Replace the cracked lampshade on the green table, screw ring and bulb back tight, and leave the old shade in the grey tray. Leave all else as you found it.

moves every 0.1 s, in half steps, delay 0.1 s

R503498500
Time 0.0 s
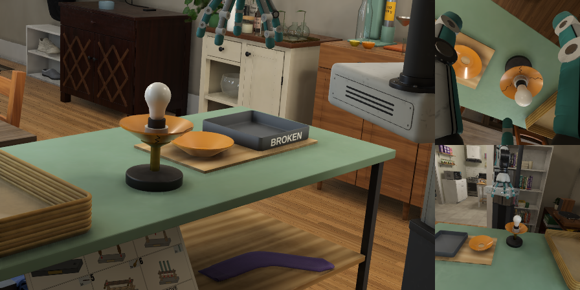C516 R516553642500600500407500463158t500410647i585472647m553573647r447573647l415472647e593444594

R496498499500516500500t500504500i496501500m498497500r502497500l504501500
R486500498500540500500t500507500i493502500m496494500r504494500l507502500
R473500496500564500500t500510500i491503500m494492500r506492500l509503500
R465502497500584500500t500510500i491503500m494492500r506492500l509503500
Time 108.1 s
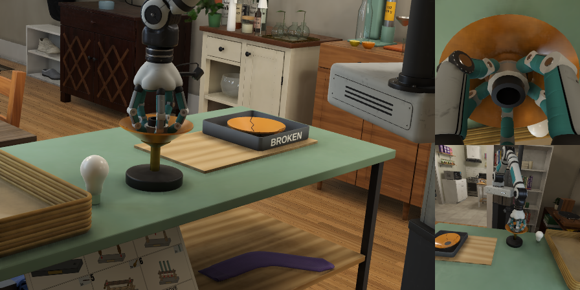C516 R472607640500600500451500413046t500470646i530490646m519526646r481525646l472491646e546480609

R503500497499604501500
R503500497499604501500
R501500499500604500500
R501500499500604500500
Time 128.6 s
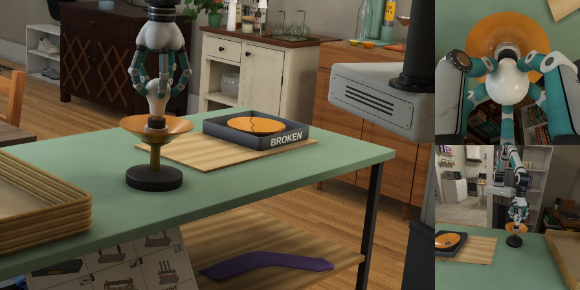C516 R472585640499600500573500432050t500468646i531490646m519527646r480527646l468490646e554470606

R504502498499596499500
R503502497499602499500
R503502497500604500500
R503502497500604500500
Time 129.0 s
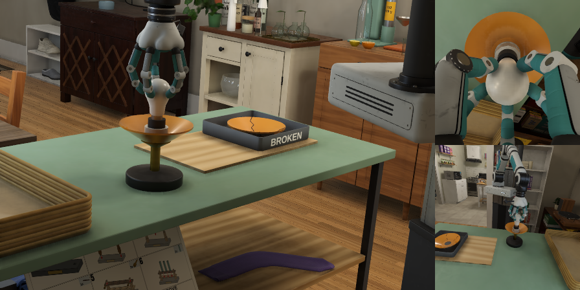C516 R472585640500600500515500401050t500468646i531490646m520527646r480527646l468490646e554470605

R503502497499604501500
R503502497499604501500
R503502497500604500500
R503502497499604499500
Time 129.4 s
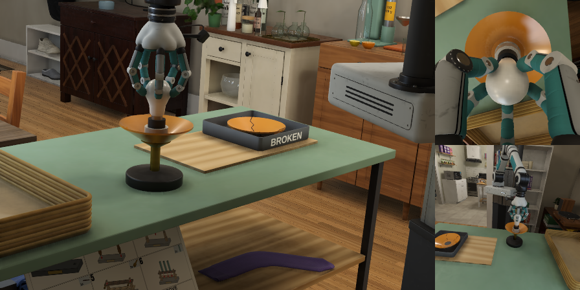C516 R473585640500600500440500420050t500467646i531490646m520527646r480527646l468490646e554470605

R503502497499604501500
R503502497499604501500
R501502499499604501500
R501502499500604500500
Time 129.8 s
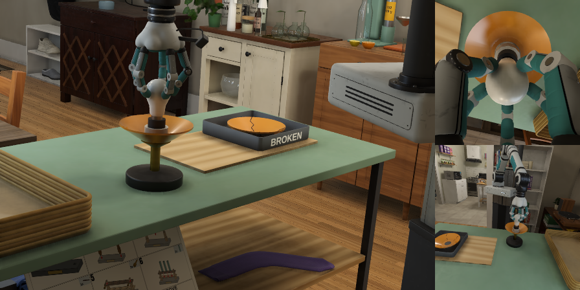C516 R473585639500600500401500486050t500467646i531490646m519527646r480527646l468490646e554470605

R503502497500604500500
R501502499499604501500
R501502499500604503500
R501502499501604501500
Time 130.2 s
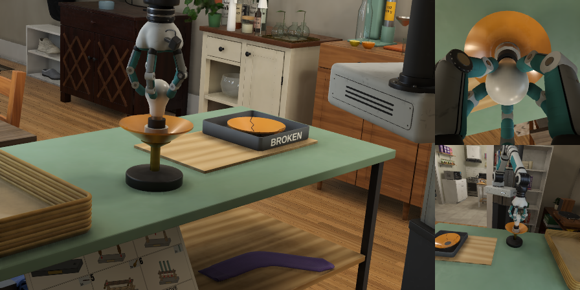C516 R472585639500600500421500561050t500467646i531490646m519527646r480527646l468490646e553470606

R501502499500604500500
R501502499500604500500
R501502499501604501500
R501502499501604501500
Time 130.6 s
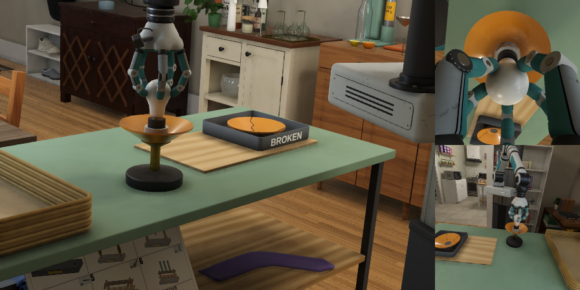C516 R472585639501600500487500599050t500468646i531490646m519527646r480527646l468490646e553471606

R503502500500604500500
R503502500500604500500
R504502498501604501500
R504502498501604501500
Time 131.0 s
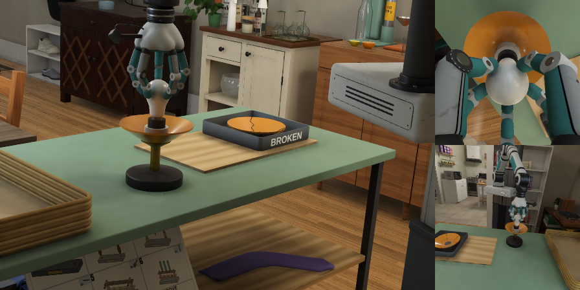C516 R472586640500600499561500579050t500468646i531490646m519527646r480527646l468490646e553471606

R501502499500604500500
R501502499500604500500
R504502498500590500500
R503502497500570500500
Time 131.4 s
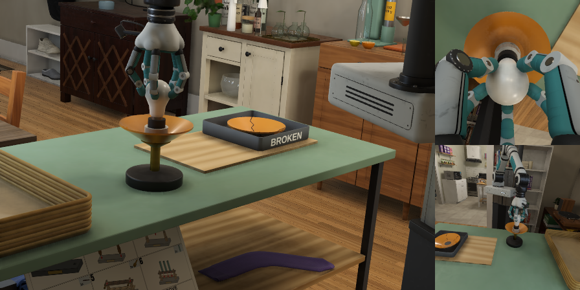C516 R472586640500600500599500512050t500468646i531490646m519527646r480527646l468490646e553470606

R501502499500542500500
R501502499501516499500
hold
hold
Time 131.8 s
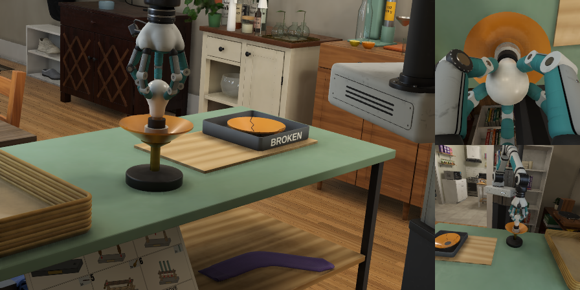C516 R472586640500600500597500478050t500468646i531490646m519527646r480527646l468490646e553470606

R501500499t500509496i486504494m491488494r509488494l514504494
R503498497t500504499i494502498m496495498r504495498l506502498
Rt500499500i500500501m500500501r499500500l500500501
Ri501500500m500501500l499500500
Rt500499500r499500500
R503500500500496500500t500499500i500500499m500500499l499499499
